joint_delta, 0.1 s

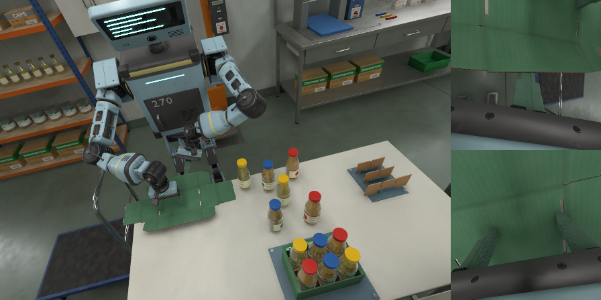R joints 68 23 -72 88 56 -91 59, 477 -111 16, 5 -2 -100, 0 -100 2, 87. L joints 94 16 -123 124 24 -60 127, 327 -22 37, 40 -41 -82, -20 -91 36, 0. Torso joints 500. Base. Camera 1143 143 878, -73 4 -68, 19 97 -15

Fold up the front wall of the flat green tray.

R499490487485489497501501 L550543515476619644440500 T499 B500500500
